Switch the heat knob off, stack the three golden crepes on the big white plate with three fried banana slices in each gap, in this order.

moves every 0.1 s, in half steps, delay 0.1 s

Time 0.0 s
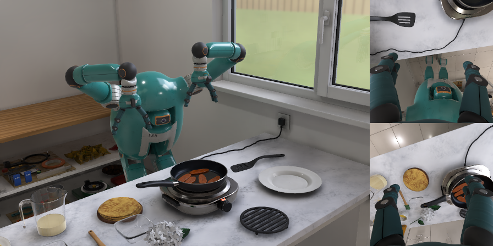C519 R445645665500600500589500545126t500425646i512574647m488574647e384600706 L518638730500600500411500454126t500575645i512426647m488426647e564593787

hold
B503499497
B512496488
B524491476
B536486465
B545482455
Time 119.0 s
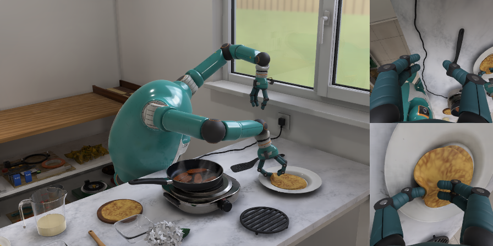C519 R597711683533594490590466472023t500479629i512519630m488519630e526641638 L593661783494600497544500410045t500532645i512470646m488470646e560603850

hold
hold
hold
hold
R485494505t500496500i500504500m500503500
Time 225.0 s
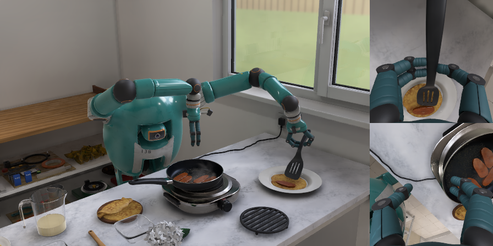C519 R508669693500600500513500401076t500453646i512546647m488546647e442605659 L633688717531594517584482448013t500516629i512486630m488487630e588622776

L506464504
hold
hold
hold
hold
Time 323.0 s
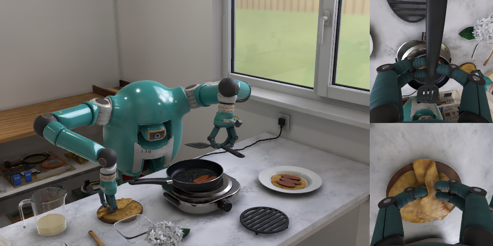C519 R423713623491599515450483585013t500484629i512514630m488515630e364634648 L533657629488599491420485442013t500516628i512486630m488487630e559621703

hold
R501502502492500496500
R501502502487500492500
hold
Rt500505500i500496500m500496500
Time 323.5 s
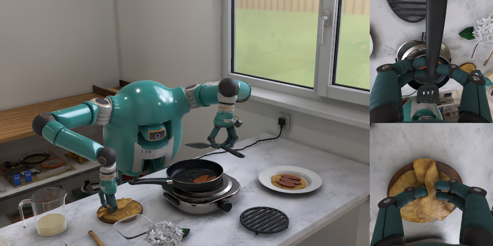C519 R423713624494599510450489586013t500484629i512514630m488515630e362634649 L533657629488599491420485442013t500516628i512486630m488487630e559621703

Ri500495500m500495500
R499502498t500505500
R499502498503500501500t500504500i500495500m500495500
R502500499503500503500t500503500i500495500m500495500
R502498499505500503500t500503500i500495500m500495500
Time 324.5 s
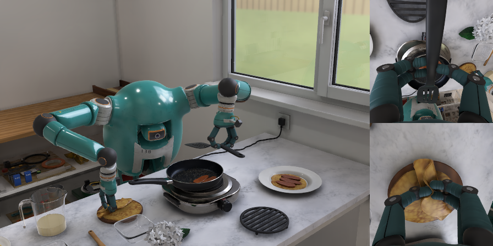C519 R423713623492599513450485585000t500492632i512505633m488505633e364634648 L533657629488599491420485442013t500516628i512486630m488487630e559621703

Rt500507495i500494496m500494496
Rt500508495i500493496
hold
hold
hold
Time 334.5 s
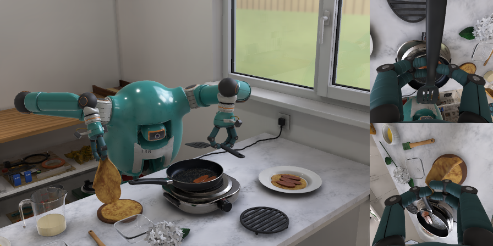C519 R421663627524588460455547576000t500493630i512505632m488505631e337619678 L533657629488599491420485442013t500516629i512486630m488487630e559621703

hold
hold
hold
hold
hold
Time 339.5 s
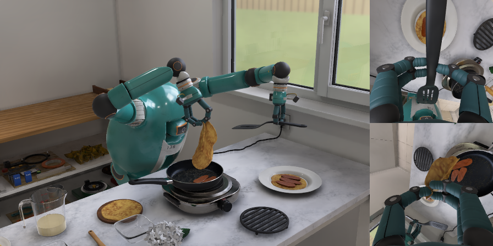C519 R520632637541589478422547541000t500493630i512505632m488505631e431612632 L601657698494599486462485409013t500516629i512486630m488487630e584621775

B502509561
B502508553
B501507544
B501505535
B501504524
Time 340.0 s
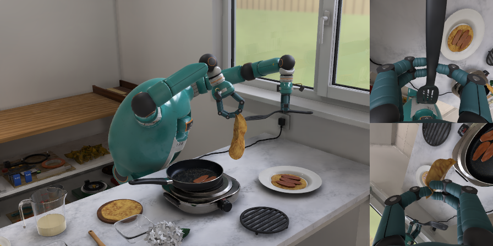C519 R552632658545588488414547522000t500493630i512505632m488505631e468612633 L617657737498599485485485402013t500516629i512486630m488487630e582621809

B501502513
hold
hold
hold
hold
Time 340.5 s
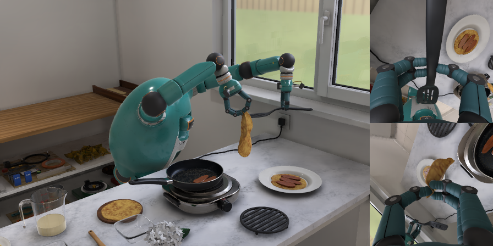C519 R557632662546588490414547519000t500493630i512505632m488505631e471612634 L618657742498599485488485402013t500516629i512486630m488487630e582621812

hold
hold
hold
hold
hold
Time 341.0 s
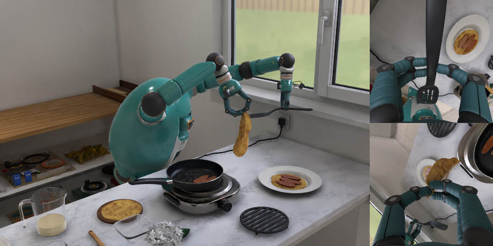C519 R557632662546588490414547519000t500493630i512505632m488505631e471612634 L618657742498599485488485402013t500516629i512486630m488487630e581621812

hold
hold
hold
R523504505
R547510510499500498500
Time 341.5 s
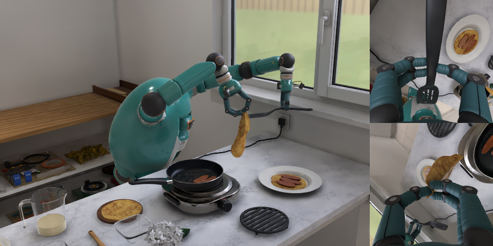C519 R557632662546588490414547519000t500493630i512505632m488505631e471612634 L618657742498599485488485402013t500516629i512486630m488487630e581621812

R569516511
R580518514499500498500
R587518516499500496500
R590518517
R590518517499500496500e570502528
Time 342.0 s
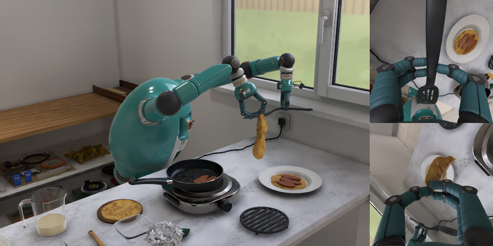C519 R575636665547588490414548519000t500493630i512505632m488505631e487612637 L618657742498599485488485402013t500516629i512486630m488487630e581621812

R590520517499500496500e569502532
R592518517498500494500e568506535
R592520517e567508539
R590520517499500496500
R590520517
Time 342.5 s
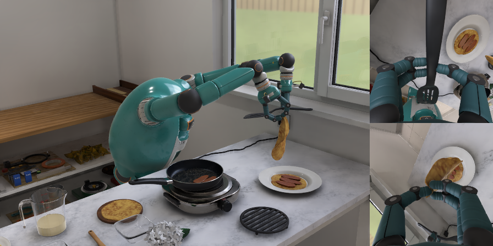C519 R602642670549587489415550519000t500493630i512505632m488505631e510614649 L618657742498599485488485402013t500516629i512486630m488487630e581621812

R587526516498500494500
R584530513
R572534508498500494500
R561536506
R551540502500500494500
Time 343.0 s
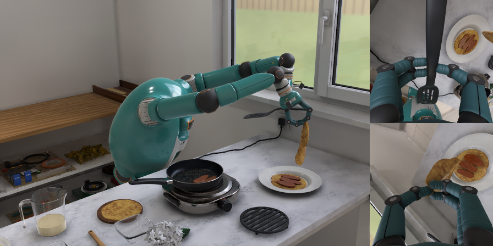C519 R623649673551585488417553518000t500493630i512505632m488505631e523618660 L618657742498599485488485402013t500516629i512486630m488487630e581621812

R542544501
R535550497498500494500
R532554494
R527552493499500496500
R523548494499500496500
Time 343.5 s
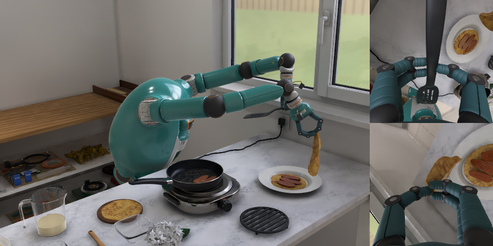C519 R635663673554583488419556518000t500493630i512505632m488505631e531627666 L618657742498599485488485402013t500516629i512486630m488487630e581621812

R513528496
hold
hold
hold
hold
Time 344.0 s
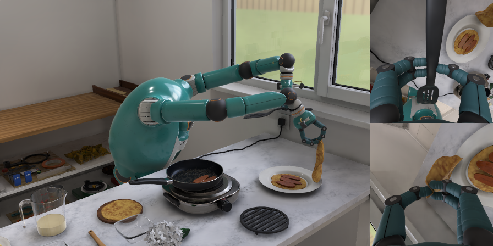C519 R637668672556582487420557517000t500493630i512505632m488505631e532629667 L618657742498599485488485402013t500516629i512486630m488487630e581621812

hold
hold
hold
hold
hold
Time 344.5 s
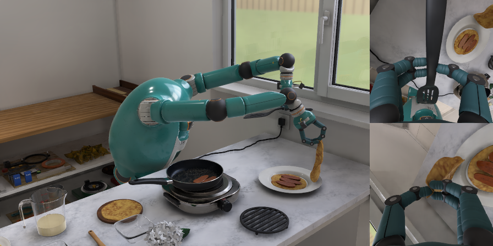C519 R637668672556582487420557517000t500493630i512505632m488505631e532629667 L618657742498599485488485402013t500516629i512486630m488487630e581621812

hold
hold
hold
hold
hold
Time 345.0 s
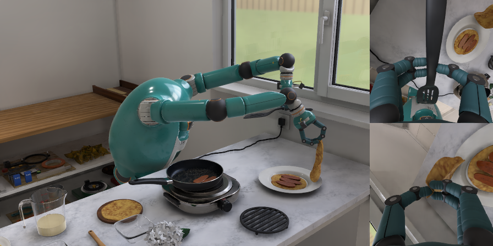C519 R637668672556582487420557517000t500493630i512505632m488505631e532629667 L618657742498599485488485402013t500516629i512486630m488487630e581621812

hold
hold
hold
hold
hold
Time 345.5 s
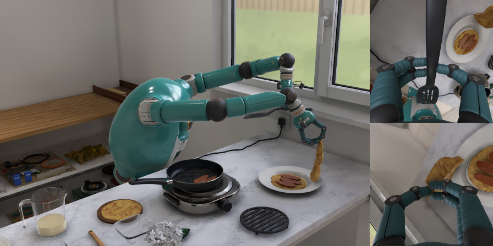C519 R637668672556582487420557517000t500493630i512505632m488505631e532629667 L618657742498599485488485402013t500516629i512486630m488487630e581621812

R493516504
R483534507502500499500
R477542506
R475540506
R473538507
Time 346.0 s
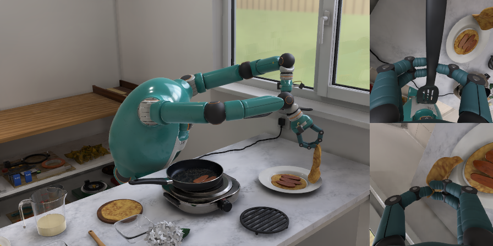C519 R634675673556582488420557518000t500493630i512505632m488505631e528632661 L618657742498599485488485402013t500516629i512486630m488487630e581621812

R468536506501500502500
R461534509502500506500
R457534510502500508500
R457534510501500510500
R457536510502500512500e484498484
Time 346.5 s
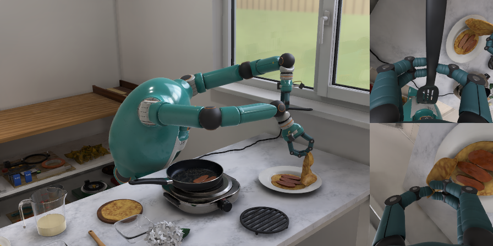C519 R625684675554584488419555518000t500493630i512505632m488505631e524635655 L618657742498599485488485402013t500516629i512486630m488487630e581621812

R457538510504500511500e487500485
R457536510504500513500
R457538510503500516500
R459538509502500514500
R459538509502500514500
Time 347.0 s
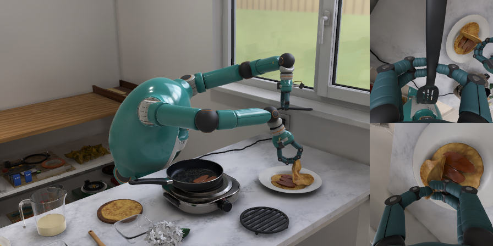C519 R613694678544589490413545520000t500493630i512505632m488505631e521636652 L618657742498599485488485402013t500516629i512486630m488487630e581621812

R460534507502500514500
R463532508504500513500
R465530507504500513500
R469528508502500512500
R471524507501500510500
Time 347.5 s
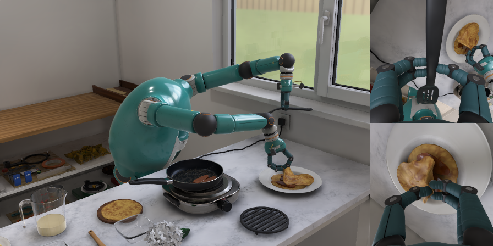C519 R602704680531595493408532521000t500493630i512505632m488505631e518639649 L618657742498599485488485402013t500516629i512486630m488487630e581621812

R473522507503500510500
R472520505503500510500
R475518506502500512500
R478516505502500512500
R487510504
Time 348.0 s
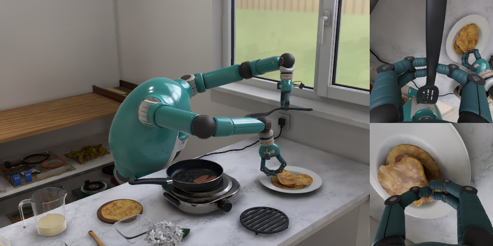C519 R595709682523597495405524521000t500493630i512505632m488505631e518640648 L618657742498599485488485402013t500516629i512486630m488487630e581621812

hold
hold
hold
hold
hold
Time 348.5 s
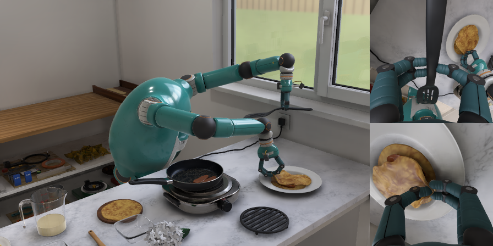C519 R593711682520598495405521521000t500493630i512505632m488505631e518641648 L618657742498599485488485402013t500516629i512486630m488487630e581621812

hold
R497498490501490502500
R494498481501482504500
R491498478501482504500
R488500483501482504500
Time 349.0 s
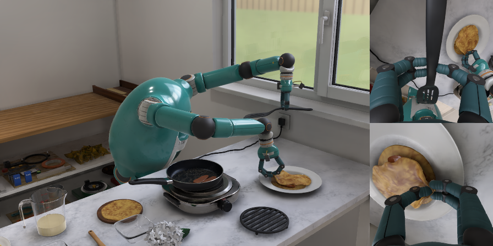C519 R593710680519598497403520515000t500493630i512505632m488505631e516641647 L618657742498599485488485402013t500516629i512486630m488487630e581621812

R489500485499482504500
R489502485499484504500
R492500490501490504500
R497500497
hold
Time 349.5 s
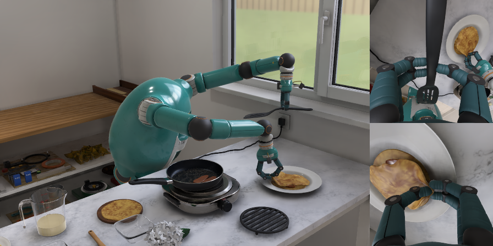C519 R590711677516599500401516501000t500493630i512505632m488505631e514641645 L618657742498599485488485402013t500516629i512486630m488487630e581621812

hold
hold
hold
hold
hold
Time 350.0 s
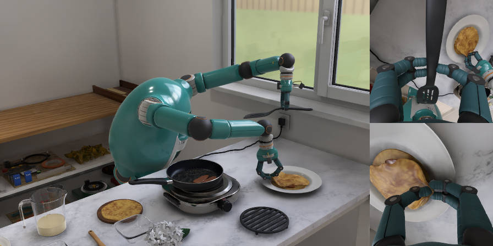C519 R590711677516599500401516501000t500493630i512505632m488505631e514641645 L618657742498599485488485402013t500516629i512486630m488487630e581621812

hold
hold
hold
R496502499499500503500t500506496i500495497m500495497
R492504501498500507500t500499497i500502498m500502498
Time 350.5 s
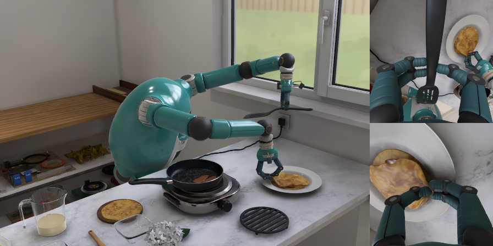C519 R590711677515599500401515501000t500493630i512505632m488505631e514641645 L618657742498599485488485402013t500516629i512486630m488487630e581621812

Rt500489499i500512499m500512499
R498498501t500498500i500503499m500504500
R493482498499500504500t500491500i500510500m500510500
R487464500501500508500t500496500i500504500m500504500
R485452501501500508500t500488501i500512500m500512500
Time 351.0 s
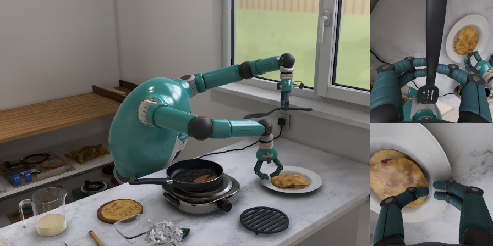C519 R588710677511599499401511501008t500487630i512511631m488512631e515640646 L618657742498599485488485402013t500516629i512486630m488487630e581621812

R485446501501500508500t500484501i500518500m500517500
R485430501500500506500t500482506i500522508m500521508
R483414499500500506500t500485507i500516508m500516508e491456499
R481406500500500506500e490448501
R479406500500500506500
